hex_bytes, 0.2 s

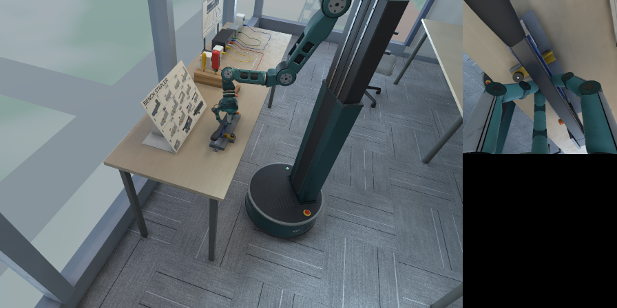R 38 924 1105, -4 100 2, -20 -3 98, 16, tips 0 -11 147, 24 14 153, -9 5 151. Base. Camera 1024, 5 72 69, 100 -7 0

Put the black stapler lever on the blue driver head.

80A807802800800800B6880074B8288C186D8406F7892843800800800
